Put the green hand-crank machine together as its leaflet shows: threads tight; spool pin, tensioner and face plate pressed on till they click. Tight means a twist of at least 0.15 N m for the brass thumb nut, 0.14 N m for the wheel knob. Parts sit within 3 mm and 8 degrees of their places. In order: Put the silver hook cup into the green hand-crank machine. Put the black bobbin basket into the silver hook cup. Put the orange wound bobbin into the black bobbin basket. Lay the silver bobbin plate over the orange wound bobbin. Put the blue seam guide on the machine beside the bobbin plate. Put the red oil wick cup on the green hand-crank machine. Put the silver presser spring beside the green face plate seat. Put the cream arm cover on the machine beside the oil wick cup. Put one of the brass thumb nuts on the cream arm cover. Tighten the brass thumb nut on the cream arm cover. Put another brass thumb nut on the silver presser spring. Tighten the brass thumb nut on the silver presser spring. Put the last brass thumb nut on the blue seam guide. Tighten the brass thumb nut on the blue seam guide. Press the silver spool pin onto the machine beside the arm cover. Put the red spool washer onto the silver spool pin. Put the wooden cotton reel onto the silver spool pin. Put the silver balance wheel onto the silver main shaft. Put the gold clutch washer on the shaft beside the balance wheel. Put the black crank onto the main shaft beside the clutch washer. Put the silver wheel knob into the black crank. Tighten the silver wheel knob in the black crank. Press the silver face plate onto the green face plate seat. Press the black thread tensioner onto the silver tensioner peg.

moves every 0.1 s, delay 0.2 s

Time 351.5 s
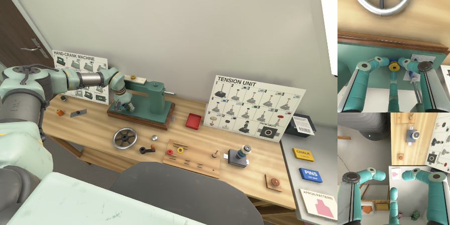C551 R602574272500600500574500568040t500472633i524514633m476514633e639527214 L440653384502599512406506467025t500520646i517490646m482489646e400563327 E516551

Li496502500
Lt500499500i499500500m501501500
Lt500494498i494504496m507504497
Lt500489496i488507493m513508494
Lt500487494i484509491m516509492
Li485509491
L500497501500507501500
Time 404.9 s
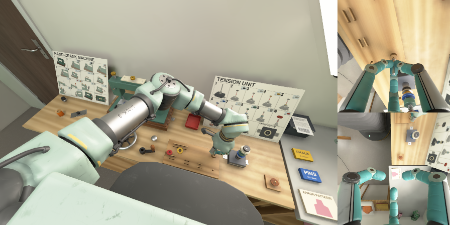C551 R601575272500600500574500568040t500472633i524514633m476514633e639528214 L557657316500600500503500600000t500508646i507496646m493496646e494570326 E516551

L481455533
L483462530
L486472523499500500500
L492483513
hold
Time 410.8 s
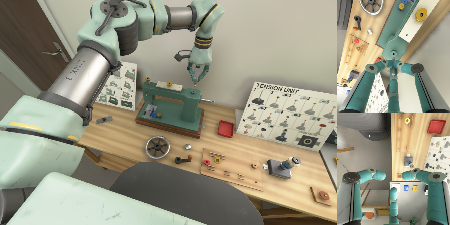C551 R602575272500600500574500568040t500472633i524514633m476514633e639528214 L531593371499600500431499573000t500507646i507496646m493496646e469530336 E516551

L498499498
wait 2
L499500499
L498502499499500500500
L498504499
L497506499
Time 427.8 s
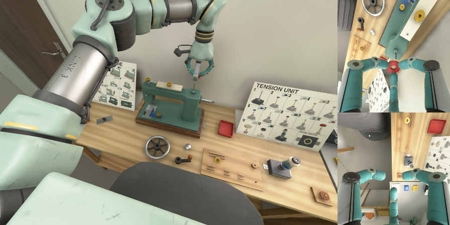C551 R602575272500600500574500568040t500472633i524514633m476514633e639528214 L530588370500600499433501574025t500520633i518490632m482490632e469527335 E516551

hold
hold
L498499499
hold
hold
hold
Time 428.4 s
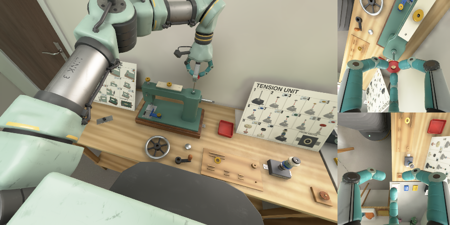C551 R602575272500600500574500568040t500472633i524514633m476514633e639528214 L530589371500600500433500574025t500520633i518490632m482490632e469528335 E516551

hold
L498499498
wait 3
L498500498
L498502498
L498504499
L499506499
L499506499
L499507498
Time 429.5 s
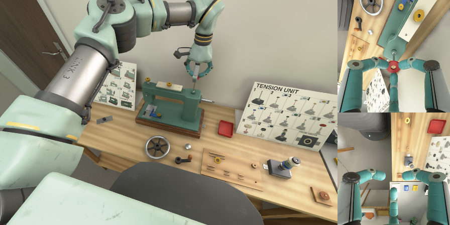C551 R602575272500600500574500568040t500472633i524514633m476514633e639528214 L530590371500600500433500574025t500520633i518490632m482490632e469528335 E516551

L498506498m504505497
L498507498
L498506499
L498507499
L499507499
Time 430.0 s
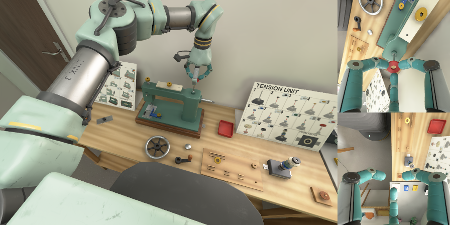C551 R602575272500600500574500568040t500472633i524514633m476514633e639528214 L530594371500600500433500574025t500520633i518490632m482491632e468530336 E516551

L499507499
L499507499
L498506499
L498506499
L498505499m506502497
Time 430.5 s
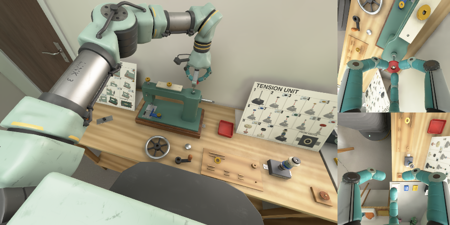C551 R602575272500600500574500568040t500472633i524514633m476514633e639528214 L530597371500600500433500574025t500520633i518490632m481492632e468532336 E516551

hold
hold
hold
hold
L498502498
L498506499
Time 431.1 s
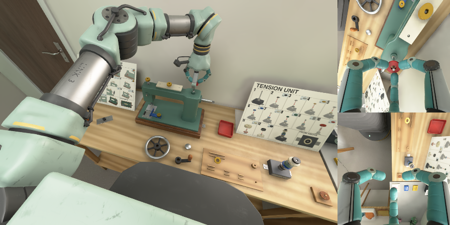C551 R602575272500600500574500568040t500472633i524514633m476514633e639528214 L530599371500600500433500574025t500520633i519490632m482491632e468533337 E516551

L498511499
L499516499
L499519499
L499521499
L499519499
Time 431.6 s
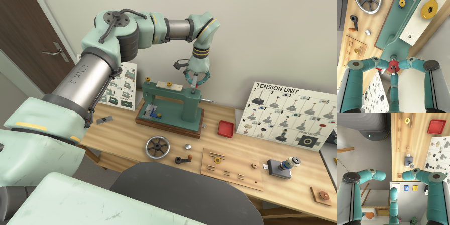C551 R602575272500600500574500568040t500472633i524514633m476514633e639528214 L530602371500600500433500574025t500520633i519490632m482491632e468535337 E516551

L499516498
L499510498
L498506498
L498503499
hold
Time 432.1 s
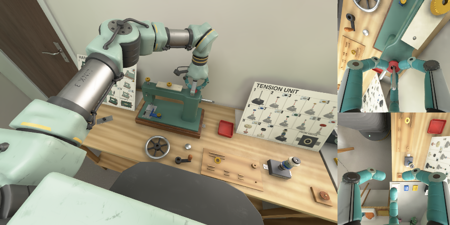C551 R602575272500600500574500568040t500472633i524514633m476514633e639528214 L531609371500600500433500574025t500520633i519490632m482491632e469540338 E516551

Li494505496m506501497
hold
hold
L498499499
hold
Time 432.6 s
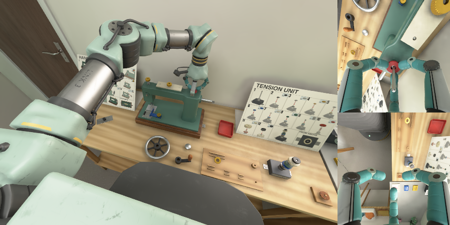C551 R602575272500600500574500568040t500472633i524514633m476514633e639528214 L531610372500600500433500574025t500520632i519490632m482491632e469540338 E516551

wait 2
Lt500497499i496503498m504501499
Lt500499500i499501500m501500500
Lt500501500i501499500m499499500
Lt500503500i502499500m497499500
Lt500505500i504498500m496498500
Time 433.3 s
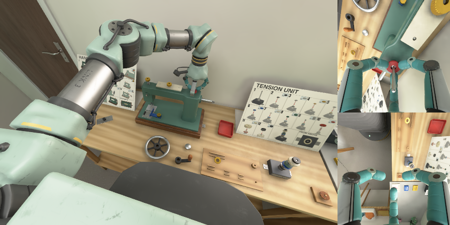C551 R602575272500600500574500568040t500472633i524514633m476514633e639528214 L530610372500600500433500574025t500520633i519490633m482490633e469540338 E516551

Lt500505500i503498500m496498500
Li502498500m497498500
hold
hold
Lm500499500
L499498499
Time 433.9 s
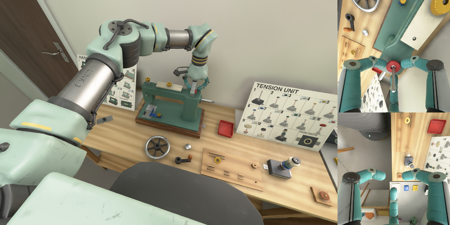C551 R602575272500600500574500568040t500472633i524514633m476514633e639528214 L530610372500600500433500574036t500526633i522487633m477487633e468540338 E516551

L499497498
L499492498t500502500i502499500m499499500
L499483498
L498472498
L498462498
L498455498
L499453499
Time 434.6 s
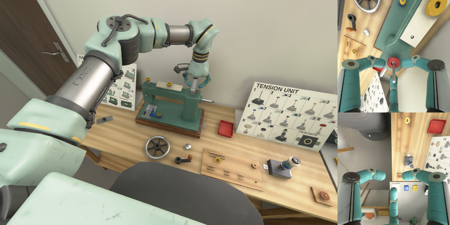C551 R602575272500600500574500568040t500472633i524514633m476514633e639528214 L531605371500600500433500574039t500528633i524486633m476486633e469538337 E516551

L499457499
L499466499
L498477498
hold
hold
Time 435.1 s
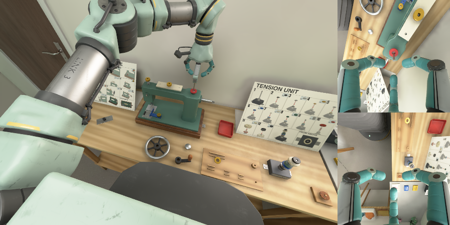C551 R602575272500600500574500568040t500472633i524514633m476514633e639528214 L531589371500600500433500574039t500528633i524486633m476486633e469528335 E516551

hold
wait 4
Lt500501501i501499501m498499501
Lt500510508i509495508m491495508
Lt500527515i525485515m474485515
Lt500540513i538478513m461478513
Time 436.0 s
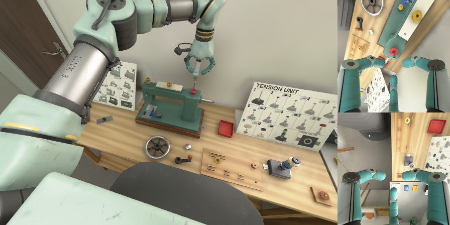C551 R602575272500600500574500568040t500472633i524514633m476514633e639528214 L531587371500600500433500574041t500529634i525486634m475486633e469526335 E516551

Lt500539505i535480505m465480505
Lt500526499i522487499m478487499
Lt500513498
hold
Lt500503499
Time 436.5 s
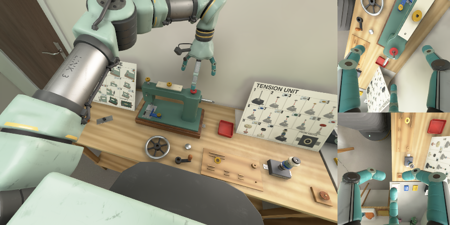C551 R602575272500600500574500568040t500472633i524514633m476514633e639528214 L531587371500600500433500574142t500579647i569460647m431460647e469526335 E516551

Lt500501500
L496498499t500490500i495503500m506503500
L489497499500498499500t500487500i490506500m510506500
L477496500501496499500t500489499i491505499m509505499
L459494501500493500500t500493499i492505499m508505499
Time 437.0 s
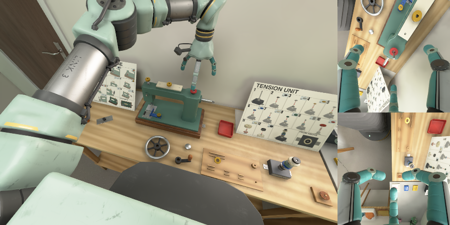C551 R602575272500600500574500568040t500472633i524514633m476514633e639528214 L530587371500600500433500574138t500576647i567461647m433461647e469526335 E516551

L444494501500491500500t500494500i491505500m509505500
L432494501500489500500t500495500i490506500m510506500
L426496500500488500500t500495500i490506500m510506500
L424498499500487500500t500494500i490506500m510506500
L423502499499487500500t500493500i490506500m510506500
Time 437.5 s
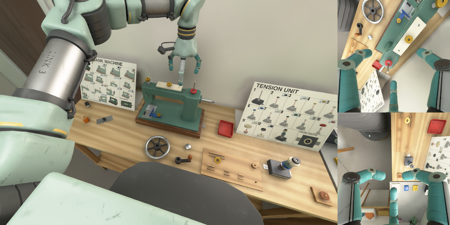C551 R602575272500600500574500568040t500472633i524514633m476514633e639528214 L513585372500600501425500566106t500564647i552470647m448470647e454524336 E516551

L424505499499487500500t500492500i490506500m510506500
L424508498499487500500t500491500i490506500m510506500
L424512498500487500500t500491500i490506500m510506500
L424514498500487500500t500492500i489506500m511506500
L425517498500487500500t500489500i491505500m509505500
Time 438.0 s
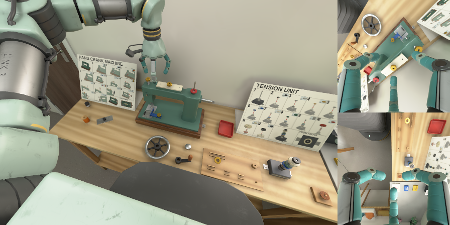C551 R602575272500600500574500568040t500472633i524514633m476514633e639528213 L484587373501600501415500552075t500552647i537479647m463479647e427524334 E516551

L426519497500488500500t500488500i495503500m505503500
L427521497500488501500t500488500i497502500m503502500
L428524497499488501500t500499499i497502499m503502499
L428526498499487501500t500497499i493504498m507504498
L429528498500487500500t500495500i499500500m501500500
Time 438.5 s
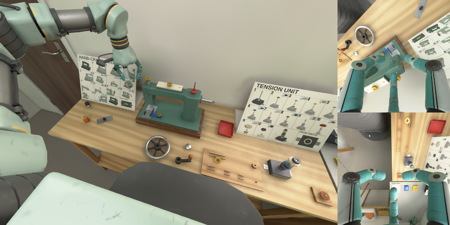C551 R602575272500600500574500568040t500472633i524514633m476514633e640528214 L455594373501600501407500537048t500535647i527485647m473485647e404530327 E516551

L430530498500487500500t500496500i497501499m502501499
L431531497500487500500t500500501i503498501m497498501
L432533498500487500500t500498501
L433535498500487501500t500498500
L435538498500487501500
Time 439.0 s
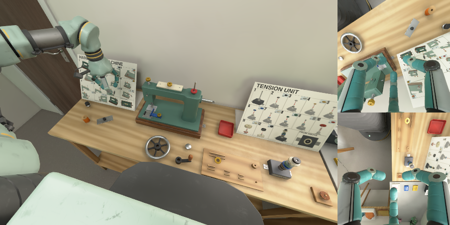C551 R602575272500600500574500568040t500472633i524514633m476514633e640528214 L428606374501600500402501520043t500533647i524486646m476486646e388538317 E516551

L436539498500487501500e484518485
L437541499500487500500e487516486
L439543499501487500500
L440545499501487500500
L442547499501487501500
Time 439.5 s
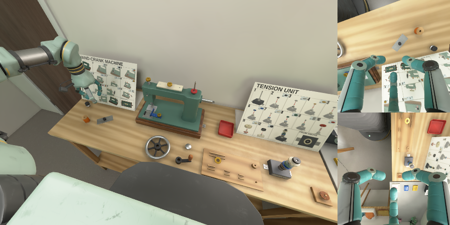C551 R602575272500600500574500568040t500472633i524514633m476514633e640528214 L403621374501600500400501503043t500530646i526485647m474485647e379546310 E516551

L443548500500487501500
L446549500500488501500
L451549500500489500500
L459546500501490500500
L471538500
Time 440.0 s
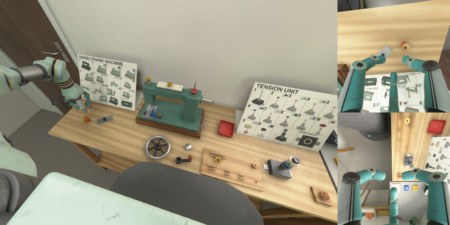C551 R602575272500600500574500568040t500472633i524514633m476514633e640528214 L381641375500600499401500486043t500530646i526485647m474485647e378554309 E516551

L482528499501495501500
L492517499
L497509498
hold
hold
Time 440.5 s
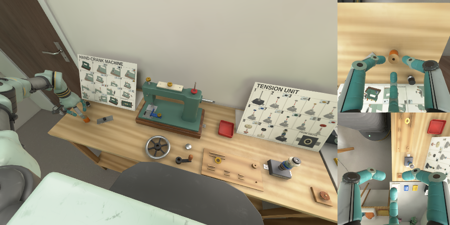C551 R602575272500600500574500568040t500472633i524514633m476514633e640528214 L371654375500600500403500478043t500530646i526485647m474485647e382563312 E516551

hold
hold
hold
hold
L500498499
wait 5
L502498499
L503498499
hold
hold
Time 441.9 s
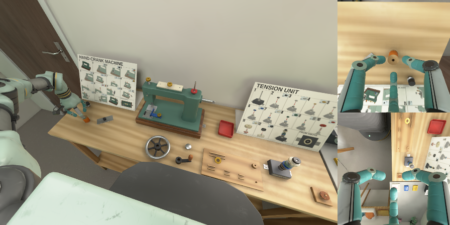C551 R602575272500600500574500568040t500472633i524514633m476514633e640528214 L371655375500600500403500477043t500530646i526485647m474485647e383564313 E516551

hold
hold
L501501499
L501505499
L502513500
L501519500
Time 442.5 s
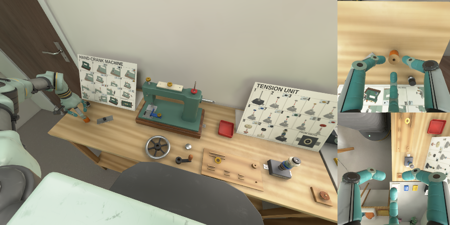C551 R602575272500600500574500568040t500472633i524514633m476514633e640528214 L372655375500600500403500477043t500530646i526485647m474485647e383564313 E516551

L501523501
L501522500
L501517500
L501512499
hold
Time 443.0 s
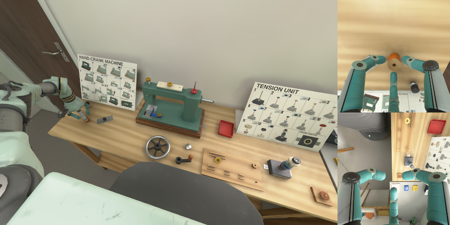C551 R602575272500600500574500568040t500472633i524514633m476514633e640528214 L372663376500600500403500477043t500530646i526485647m474485647e386569315 E516551

hold
L501500499
hold
Lt500495500i496503500m504503500
hold
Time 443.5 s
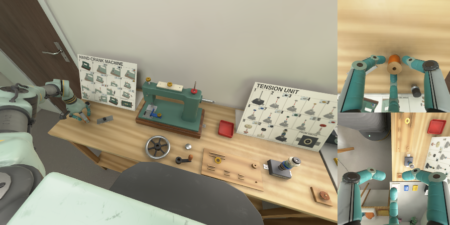C551 R602575272500600500574500568040t500472633i524514633m476514633e640528214 L372666376500600500403500477043t500530646i526485647m474485647e388572316 E516551

Lt500495500i495503500m504503500
Lt500495500i495503500m505503500
Lt500495500i495503500
Lt500495500i495503500m505502500
Lt500498499i497502498m503502498
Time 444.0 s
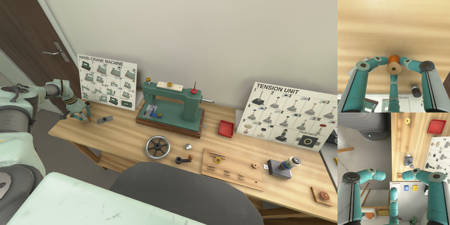C551 R602575272500600500574500568040t500472633i524514633m476514633e640528214 L372666376500600500403500477030t500523647i520489647m480488647e388572316 E516551

Lt500495497i493504496m507504496
Lt500492496i489506494m511507494
Li489506495m511506495
Lt500492497
hold
hold
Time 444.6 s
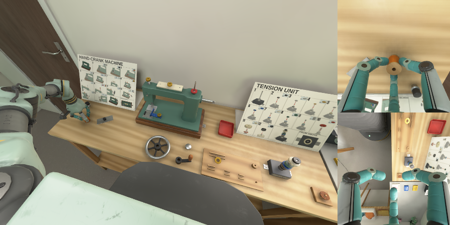C551 R602575272500600500574500568040t500472633i524514633m476514633e640528214 L372666376500600500403500477027t500522646i518489646m481489646e388572316 E516551

L500496498
L501493498
L502486498
L506478498500502500500
L517468498500504500500
L529459497500507500500
L543453497500510500500
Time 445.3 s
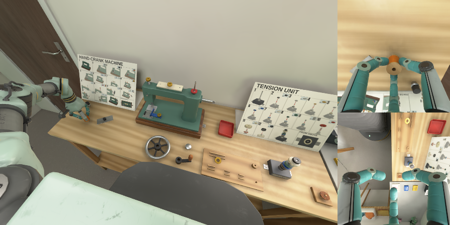C551 R602575272500600500574500568040t500472633i524514633m476514633e640528214 L373662376500600500402500478027t500522646i518489646m481489646e386570315 E516551

L552450496500512500500
L559450497500513500500
L562451497500513500500e499473501
Re499498502 L564453497500513500500e504475506
L564454497500513500500e509476510
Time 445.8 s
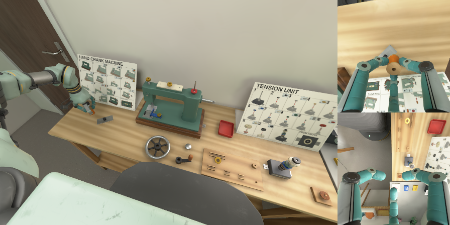C551 R602575272500600500574500568040t500472633i524514633m476514633e640528214 L391644375500600500400500492027t500522646i518489646m481489646e380557311 E516551

L565456497500514500500
L565456497500514499500
L566457497500514499500
L567458498500514500500
L567459498499513500500
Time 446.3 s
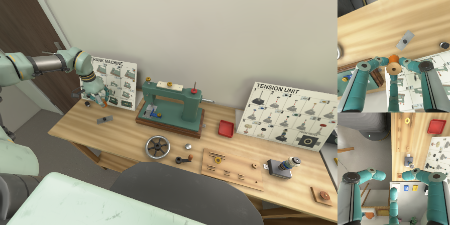C551 R602575272500600500574500568040t500472633i524514633m476514633e640527214 L416627374500600501401500510027t500522646i518489646m481489646e382548314 E516551

L568459498499513500500
L568459498500514500500
L568460498500514500500e540474525
L568461498500514500500
L568461498500513500500
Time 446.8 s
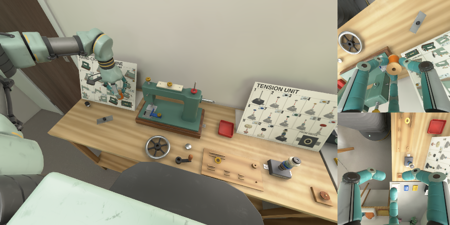C551 R602575272500600500574500568040t500472633i524514633m476514633e639527214 L442612373500600500404500528027t500522646i518489646m481489646e393540322 E516551

L568462498500513499500
L569463498500514499500i490507496
L569464498500514499500
L570465498500514500500
L570466498500513500500
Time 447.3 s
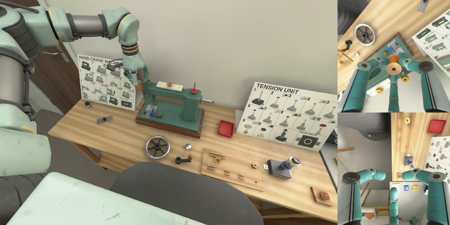C551 R602575272500600500574500568040t500472633i524514633m476514633e639528214 L468597373500600500411500545027t500522646i518490646m481489646e410530330 E516551

L571467498500514500500
L571470498500514499500
L572471498500514499500
L573474498500513499500
L573477498500512500500
